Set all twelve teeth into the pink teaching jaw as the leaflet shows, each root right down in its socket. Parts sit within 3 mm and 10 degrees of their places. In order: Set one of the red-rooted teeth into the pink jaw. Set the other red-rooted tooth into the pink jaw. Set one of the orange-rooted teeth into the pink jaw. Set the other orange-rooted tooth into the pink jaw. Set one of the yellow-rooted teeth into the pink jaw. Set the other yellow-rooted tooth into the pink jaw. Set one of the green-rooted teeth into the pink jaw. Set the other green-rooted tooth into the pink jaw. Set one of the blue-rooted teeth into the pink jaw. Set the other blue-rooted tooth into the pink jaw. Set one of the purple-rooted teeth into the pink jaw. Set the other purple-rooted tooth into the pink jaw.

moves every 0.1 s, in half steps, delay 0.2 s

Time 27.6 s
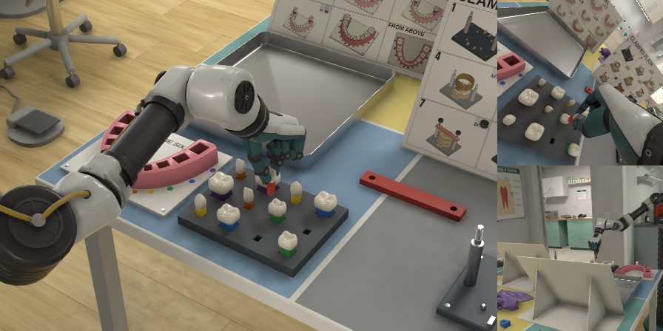C537 R499690504506600496562500578000t515536624i516557625m507544564r490541557l479541552e433655423

R391492554
R391492554500504502500
R393492554500506502500
R393492554500506500500
R391492554500506500500
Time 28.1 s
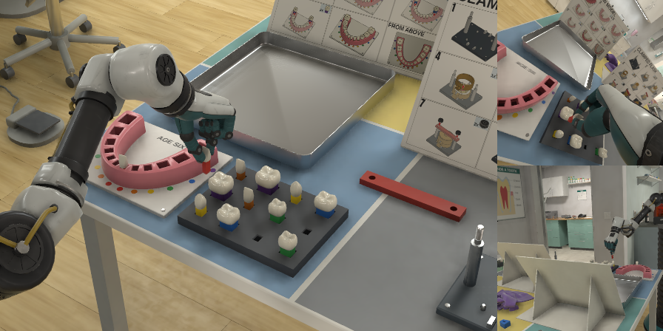C537 R474689516505600496566500575000t515536624i516557625m507545563r490542556l478542551e420670434

R391494552498506500500
R391494552498506500500
R400504549498506500500
R412522544
R438540529500504500500
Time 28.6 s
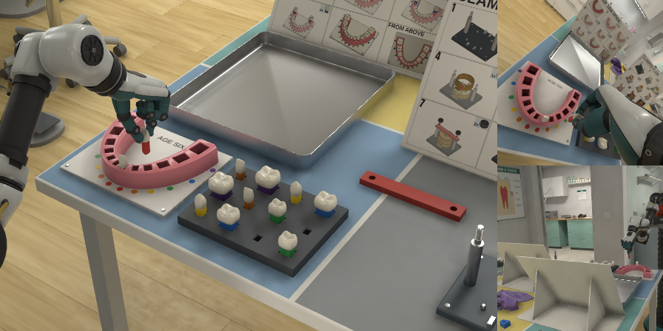C537 R451689528505600495569500572000t515536624i516557625m507545563r490542556l478542551e394681455

R468546514
R490536503
R498518500
hold
hold
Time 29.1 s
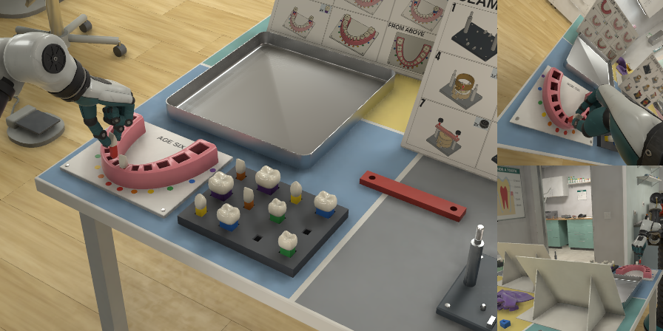C537 R441698533505600495571500571000t515536624i516557625m507545563r490542556l478542551e382684458

hold
R498498498
R498502498502500498500
R498504498504500496500
R498506498
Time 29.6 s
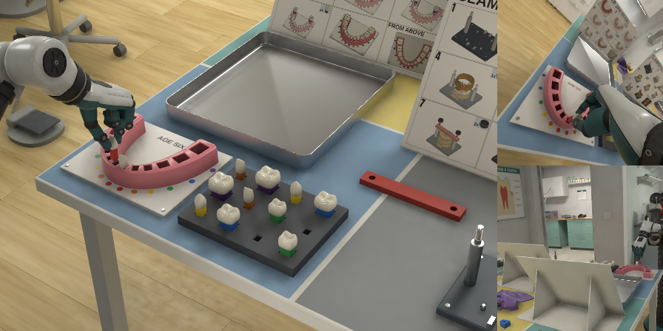C537 R441698533505600495571500571000t515536624i516557625m507545563r490542556l478542551e382684457

R498508500
R498510500
R498510500
R498508500
R498508500
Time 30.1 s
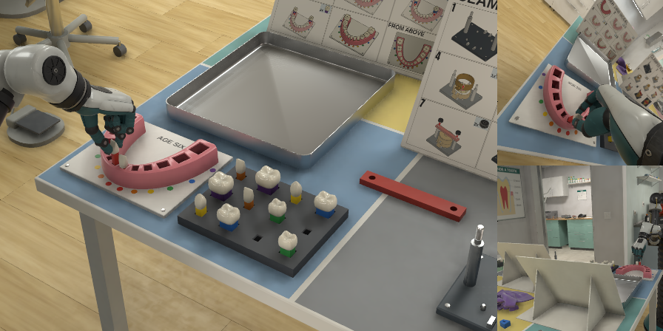C537 R441701533507600497571497571000t515536624i516557625m507545563r490542556l478542551e381685455

R498510498
R498510498
R498508500
R498508502
R496508500
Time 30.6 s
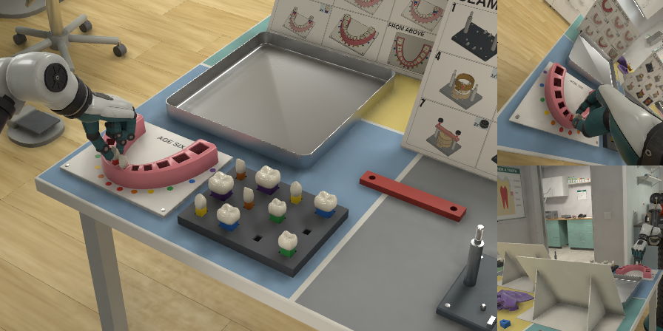C537 R441704533507600497571498571000t515536624i516557625m507545563r490542556l478542551e381685454

R498510500
R498508500
R498506500
R498496500
R498496500
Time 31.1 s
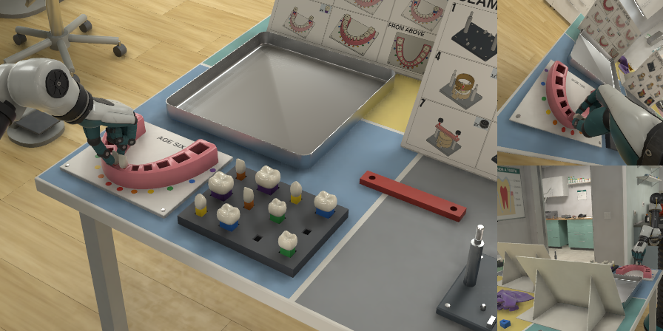C537 R441706533507600497571497571000t515536624i516557625m507545563r490542556l478542551e381685454

hold
hold
hold
hold
R498498500t502509497i502492497r500501500
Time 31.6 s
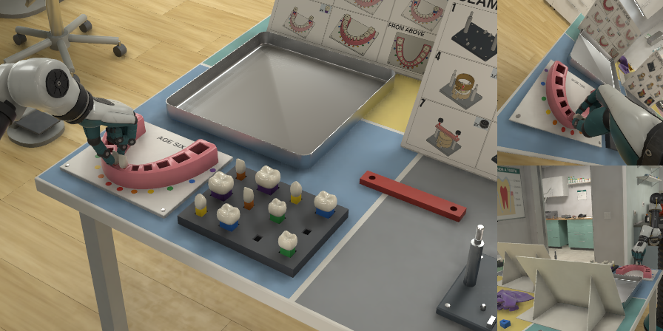C537 R441705533507600497571498571000t515536624i516557625m507545563r490542556l478542551e381685454

Rt501504499i501497499
Rt500499500i500501500r500499500
Rt500497500i499503500r500499500
Rt500495500i499504500
Rt500494500i499505500m500500502r500499502l500499501
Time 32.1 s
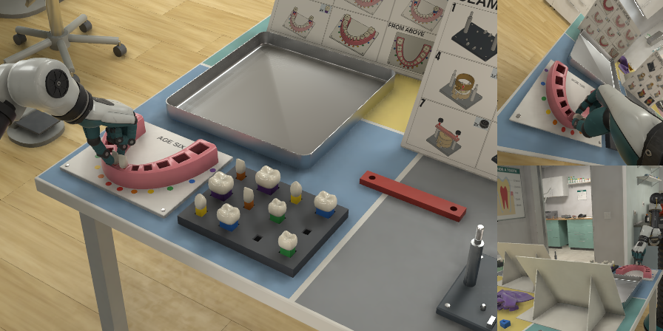C537 R441706533507600497571497571002t515535624i516559625m507545563r490542556l478542551e381685454

Rt500496500m500499507r500499506l501498505
Rm500499505r500499505l500499504
R498494500t500497500i500503500m499499507l500499503
R496478500m499500505r500500502l500500502
R500456500m500500505r500500502
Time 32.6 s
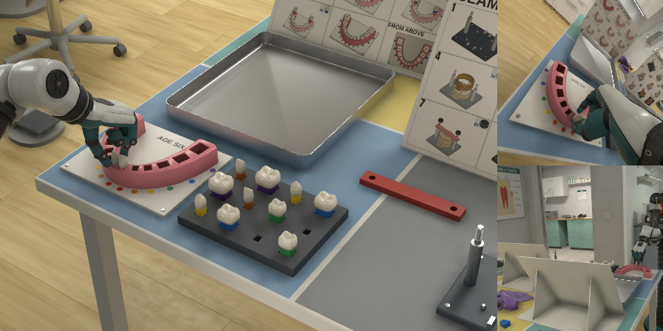C537 R441706533507600497571498571010t515529624i515565625m507544568r490540561l478540555e381685454

R522444499496496496500r500500502l501500502
R553444496493494493500r500500502
R583464494489492489500r500500502l500500502
R603484494487490488500r500500502l500500502
R610498493487490488500
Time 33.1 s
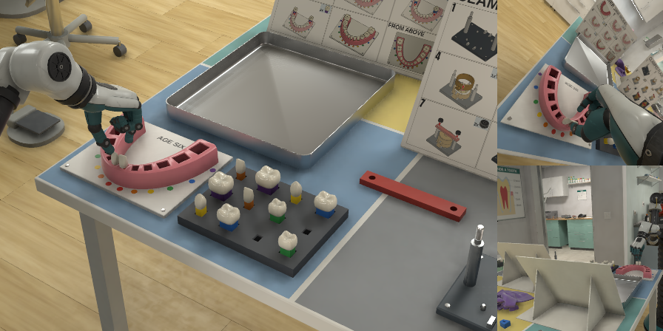C537 R447696532510599494569497572014t515527624i515567625m507544574r490540564l479539558e390682457

R612500493487490488500
R612500493487490486500
R610500493489488487500
R606502492489490487500
R595508493491490489500
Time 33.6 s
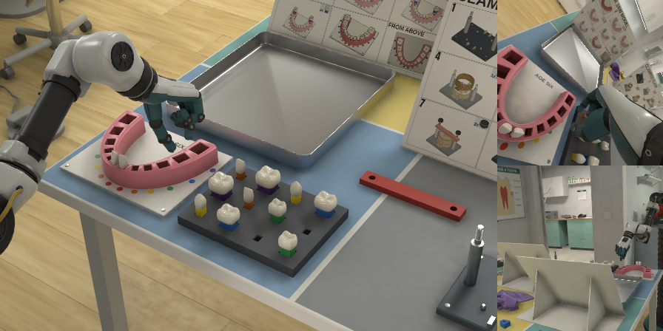C537 R475696530520597485562500578014t515527624i515567625m507544574r490540566l478539559e408674457

R569516494493494491500
R543522495497496494500
R516518498498498496500
R504506498
hold
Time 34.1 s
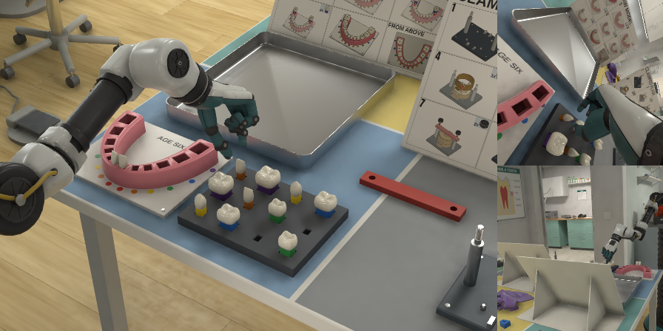C537 R494700529527594480558501582014t515527624i515567625m507544574r490540566l478539559e415668460

hold
hold
R496510500
R496524500
R496532500
R498528500t500504500i500496500
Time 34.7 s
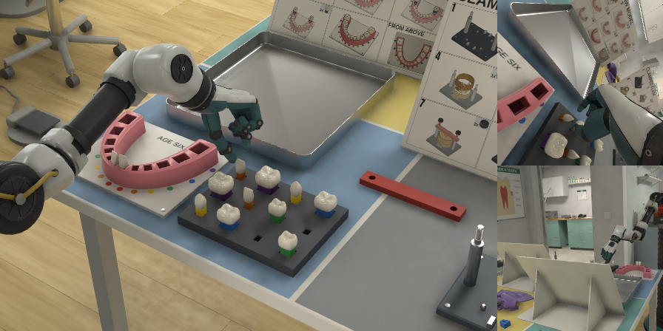C537 R494702529528594480557500582014t515527624i515567625m507544574r490540566l478539559e414668460

R498522500t500504499i500496499
R496514498t500503500i500497500
R496504498t500503499i500497499
Rt500500501i500500501
Rt500502499i500497499
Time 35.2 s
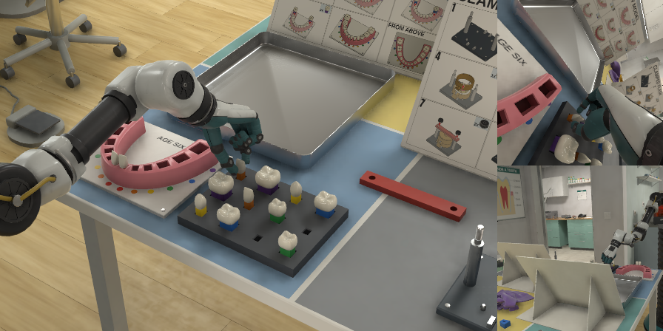C537 R494709529527594480557501582009t515530624i515564625m507544574r490540566l478539559e413669460

R498496500t500502500i500497500
Rt499504500i500496500
hold
Rt500499500i500500501
Rt501502499i501496499
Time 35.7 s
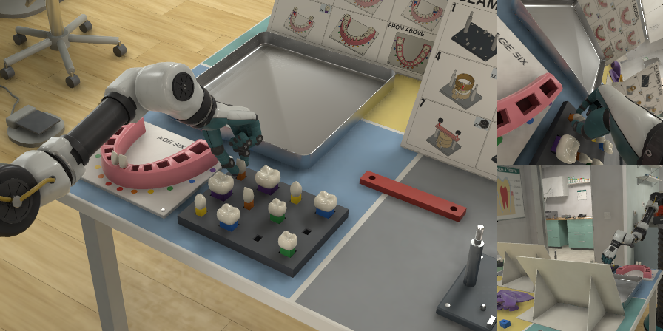C537 R494709529528594480557500582004t515533624i516560625m507544574r490540566l478539559e413669460

Rt501507498i501492497m500500497r500500497l501500498
R498492498t501510497i502490496
R498474498t501510497i501492497m500500497r500500497l501500497
R496450500500496498500t501511497i502491497m500500497r500500497
R488422499500488498500i501491497m500500497l500500498
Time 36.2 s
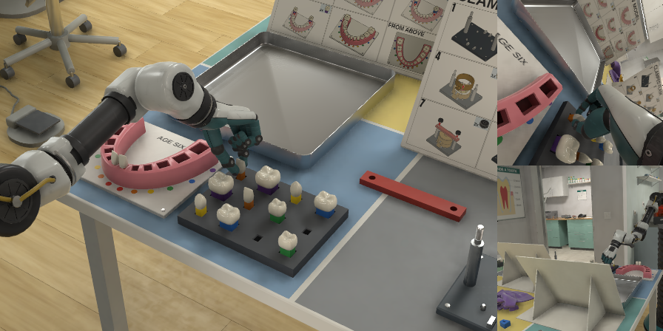C537 R494708529528594480557501582002t515534624i516558625m507544571r490540563l479540557e414669460

R472408499500478500500m500500497r500500497l500500498
R438424497500472500500m500500497l500500498
R404452497500470502500m500500497r500501497l500501498
R379478498500470502500
R375482500500470502500m500500497r500501498l500501498
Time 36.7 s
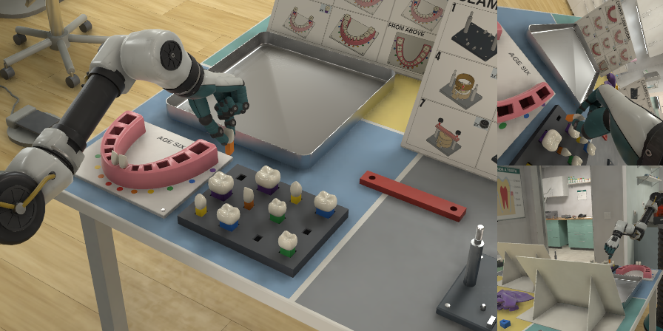C537 R484692529531594485543500590002t515535624i516559625m507544566r490540559l479540554e414671454

R373488499500468502500
R377492498500468502500
R390510497500470502500m500501499r500501499l500501499
R408528497500474502500
R442544499500482502500
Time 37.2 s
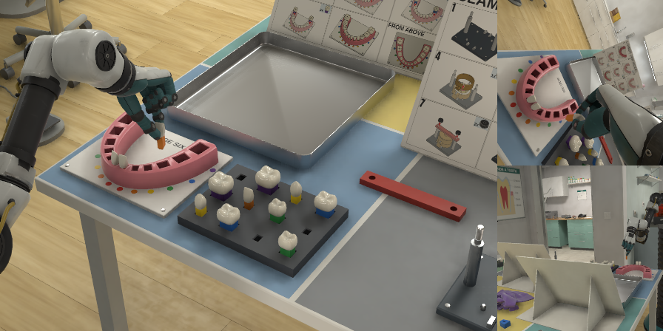C537 R456690529534594494518500598002t515535624i516559625m507544563r490541557l478541552e402680447

R474544499r499501499
R494528499500498500500
R498510500
hold
hold
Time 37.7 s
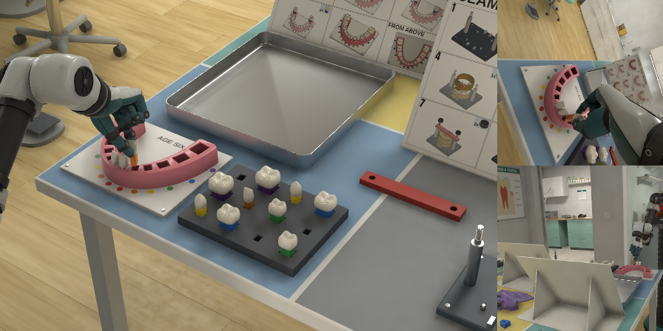C537 R449698529534594497510500599002t515535624i516559625m507545563r490542556l478542551e395683444

hold
R498498500498500500500
R496502502496500502500
R494506501496500502500
R494506501
R496508500
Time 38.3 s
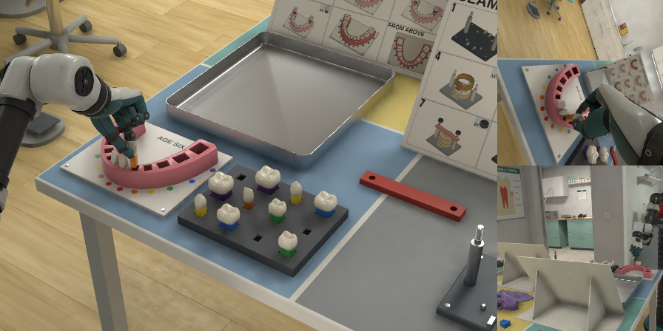C537 R448699529533594495510502599002t515535624i516559625m507545563r490542556l478542551e395683445

R498508500
R498510500
R498510500
R498510500
R498510500
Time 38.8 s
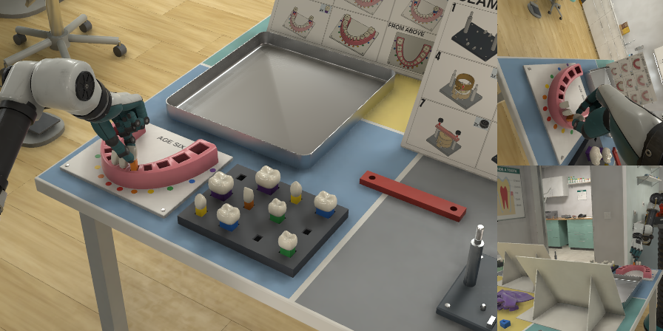C537 R448702529533594494510502599002t515535624i516559625m507545563r490542556l478542551e394684445

R498508500
R496510500
R496510500
R498510500
R498508500
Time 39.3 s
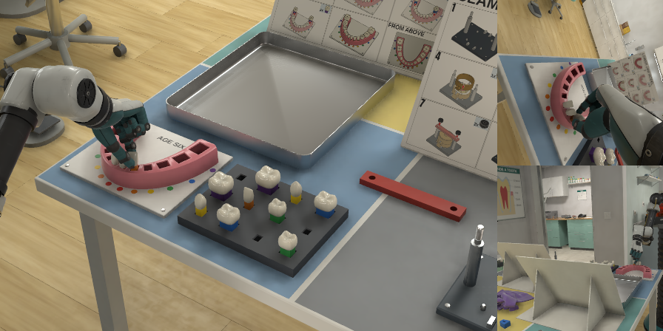C537 R448705529533594494510502599002t515535624i516559625m507545563r490542556l478542551e393684444

R498508500
R498506500
hold
R498496500
hold
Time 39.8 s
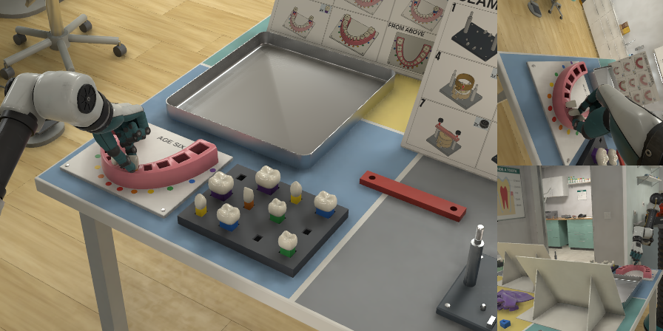C537 R448706529534594495510502599002t515535624i516559625m507545563r490542556l478542551e393685444

hold
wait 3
R498498500t501506498i501494498
Rt500501500i500499500
Rt500498500i500502500
Rt500497500i500503500
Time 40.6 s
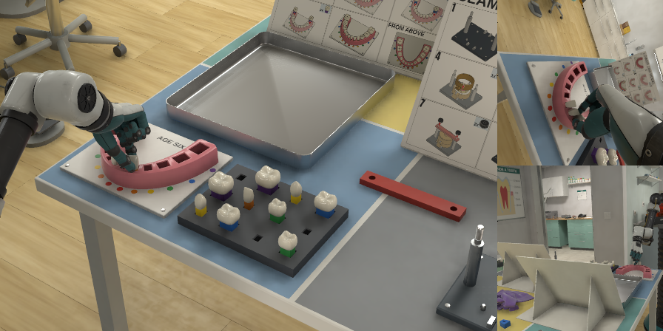C537 R448706529533594494510502599003t515535624i516559625m507545563r490542556l478542551e393684444

hold
hold
R498488500t500496500i499504500m500501503r500498503l500500502
R498470500t500496500m500498507r500498506l501498505
R506452497502502502500i499503500m499499504r500499505l500499503
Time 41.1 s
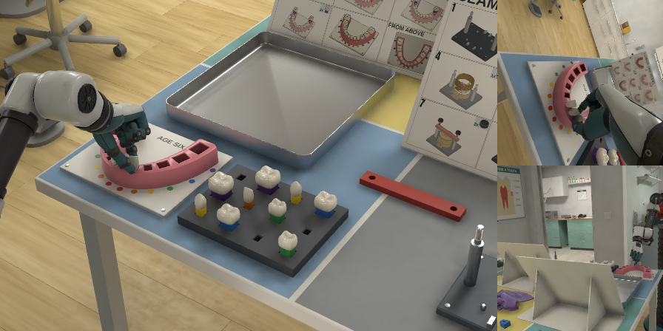C537 R448706529533594494510502599007t515531624i516562625m507545563r490542556l478542551e393684444

R525442491505510511500m499499506l501498505
R549446479508518519500t500499500i500501500m499500505r500500502
R572466472511522527500m500500505
R587486466511524529500r500500502l500500502
R593496462513526530500m500500502r500500502
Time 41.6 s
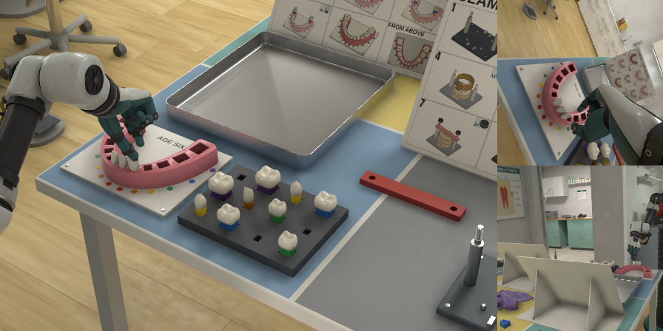C537 R454696527525597495518500598013t514528624i515567625m506543572r490540562l479539558e407679439

R591498462513526530500r500500502
R591498462513526530500r500500502
R591498462513524528500
R591498462513524528500
R589500460513524528500
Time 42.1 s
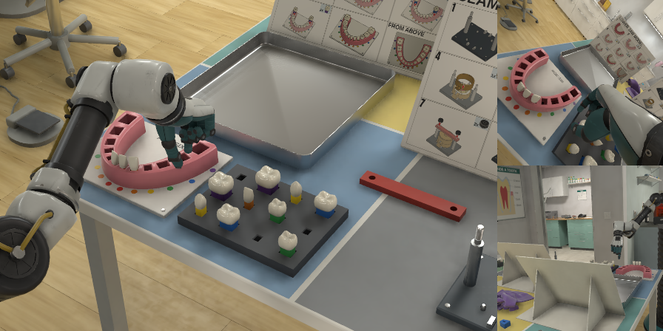C537 R476696518500600502538498592013t514527624i515567625m506543574r490540565l478539559e427663427

R587504462513526528500
R576512467511522523500
R553520478508514515500
R530520487503508508500
R509512495
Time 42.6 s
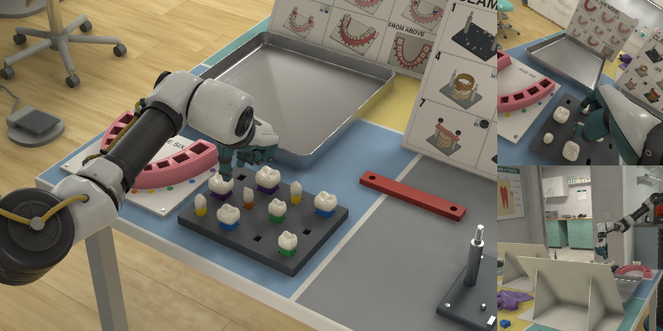C537 R497699510478596515556500583013t514527624i515567625m506543574r490540566l478539560e435654427

hold
R496498500500500498500
hold
hold
R498508498
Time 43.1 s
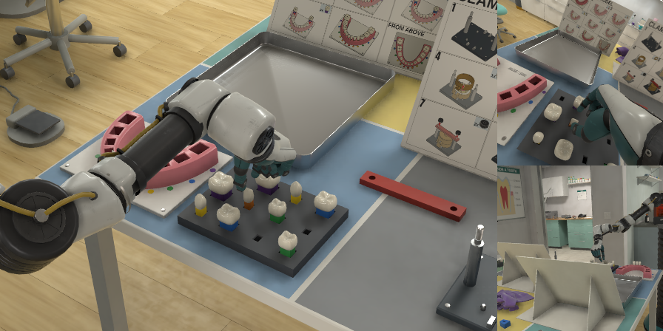C537 R498701509477596516557500582013t514527624i515567625m506543574r490540566l478539560e435654429

R498522498
R498530498
R498528498t500503500i500496500
R498520498t501503500i501496499m500500499
R496514500i500497500m500501500
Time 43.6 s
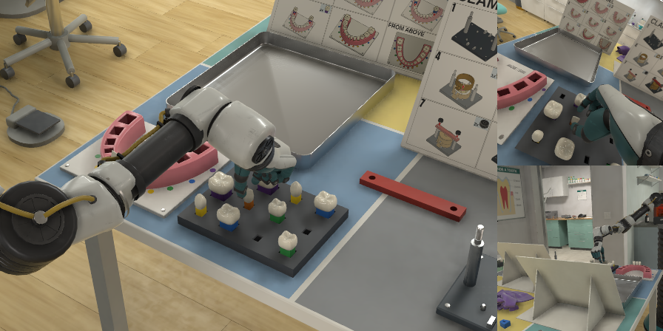C537 R499705509477596516557500582013t514527624i515567625m506543574r490540566l478539560e434656430

Ri500497500
Ri500499501m500500501
Rt500503500i500497499m500499500
Rt500503501i500496500m500499500
Ri500496500
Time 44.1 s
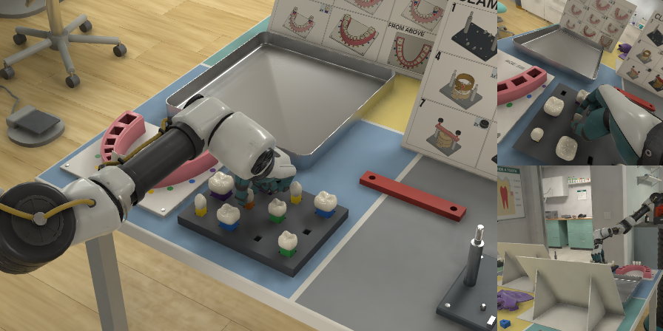C537 R499708509477596516557500582008t515530624i516563626m506544574r490540566l478539560e433657431

Rt500504500m500501500
Rt500505500i500499500
Rt500504499i501496499
Rt500507497i501492497m500500498r500500498l501500498
Rt501510496i502487496m500500497r500500497
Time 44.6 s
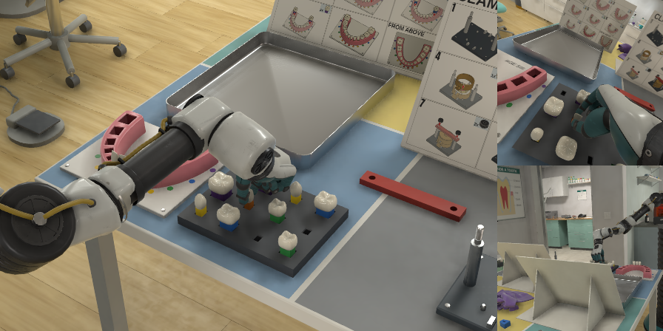C537 R499708509477596516557500582003t515534625i516560626m506544574r490540566l478539560e433657431

Rm500500497l501500497
R496486500t501511497i502490497m500500497r500500497
R496464500m500500497r500500497l501500498
R494436499500504500500m500500497l501500498
R485414504500512500500i501490496m500500497r500500497l500500498
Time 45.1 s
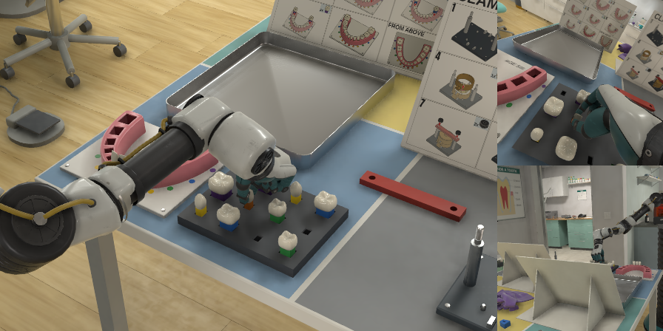C537 R499707509477596516557500582002t515534624i516558625m506544570r490540562l479539556e433656430

R462416514500518500500
R428440530500520500500m500500497r500501497l500500498
R402466543500522500500
R390484550500522500500m500500497r500501498l500501498
R387490551500522500500
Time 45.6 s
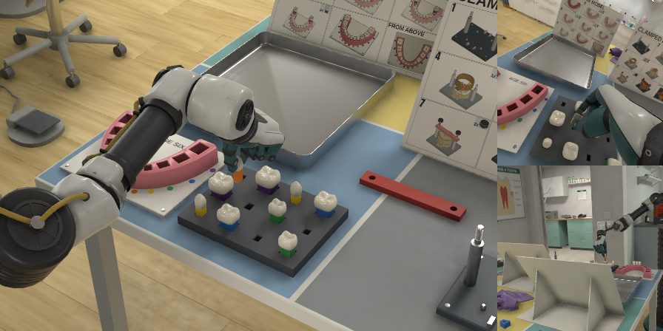C537 R490692512480596518567500575002t515535624i516558625m507544566r490541558l479539553e433655422

R390492550500522502500
R392490550500522502500m500501499r500501499l500501499
R392490550500522500500
R390490550500522500500
R390492550500522500500r499502499l500501500
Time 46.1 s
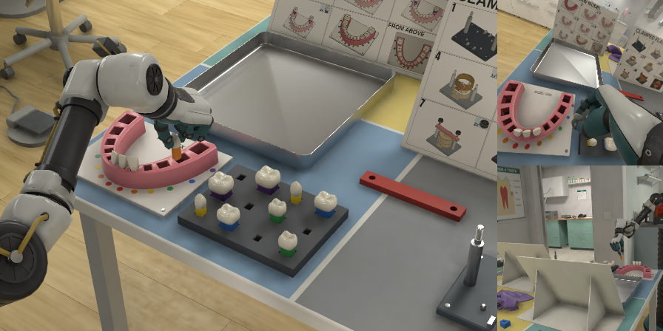C537 R464690524483596522579500561002t515535624i516558625m507545563r490542556l478541551e416673433

R396502546500520500500
R409522542498518500500
R436540529498514500500
R466548514
R490538501500504500500
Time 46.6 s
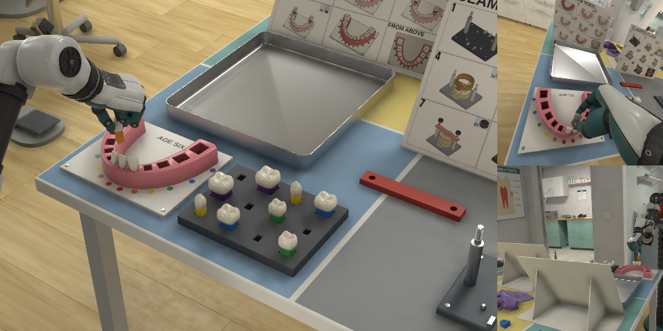C537 R439693536488596525589500545002t515535624i516558625m507545563r489543555l478542551e385685453

R498518498
hold
hold
hold
R498480502497500506500
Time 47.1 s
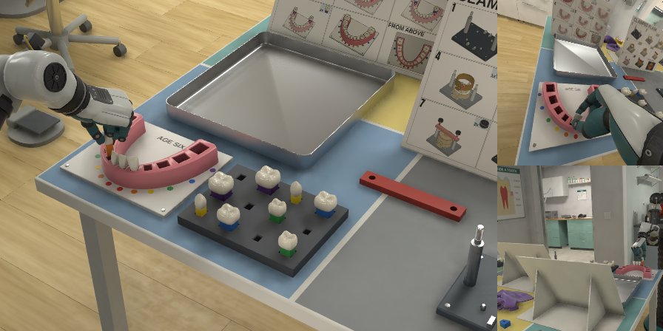C537 R438698536488596525590500544002t515535624i516558625m507545563r489543555l478542551e382686452

R500466502493500511500
R500470504490500517500
R498490504490500521500
R498512504492500521500
R498522502492500515500
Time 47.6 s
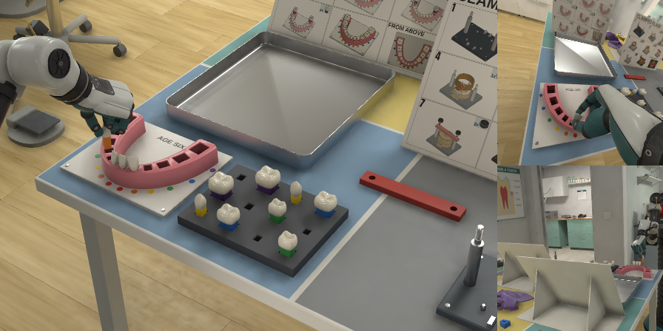C537 R438694537480596521590509543002t515535624i516558625m507545563r489543555l478542551e388683457

R498520500495500509500
hold
hold
hold
R496478500503500492500
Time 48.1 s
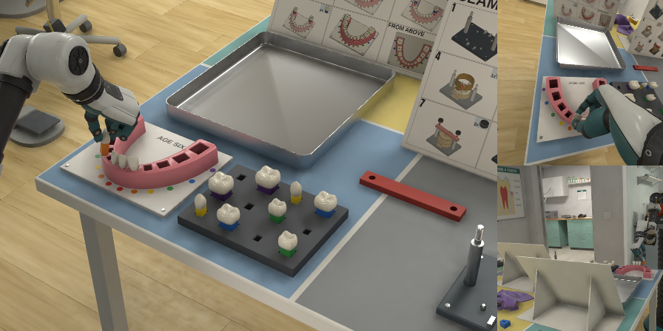C537 R438698537471594516588520543002t515535624i516558625m507545563r489543555l478542551e390682457

R496464498508500485500
R498472496510498479500
R503494494511498477500
R500516496510500479500
R498526498508500483500
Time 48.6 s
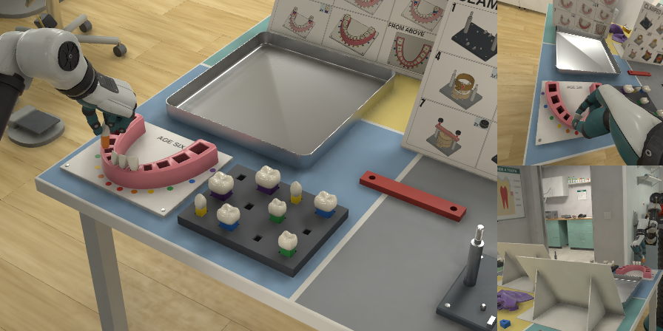C537 R438694537480596521589509544002t515535624i516558625m507545563r489543555l478542551e387684455

R496520498505500489500
hold
R498498500
hold
hold
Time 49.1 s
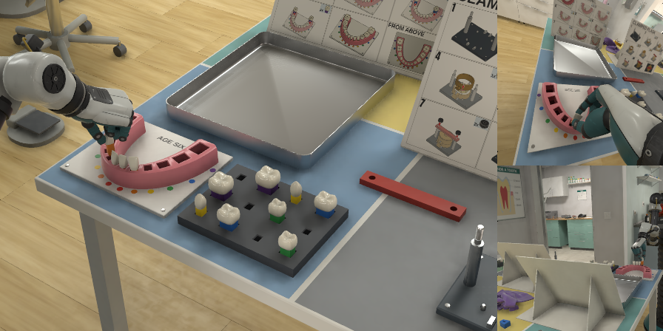C537 R439698536490596525590498544002t515535624i516558625m507545563r489543555l478542551e382686451

hold
R498480500501500506500
R498466500503500512500
R498468500504500519500
R494488499503500523500
R496510500504500521500
R498522498502500516500
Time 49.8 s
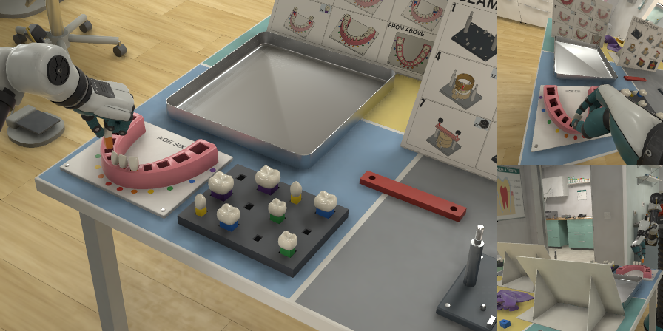C537 R438694536480594527590507544002t515535624i516558625m507545563r489543555l478542551e388684452

R498520498
hold
hold
hold
R496480500498500496500
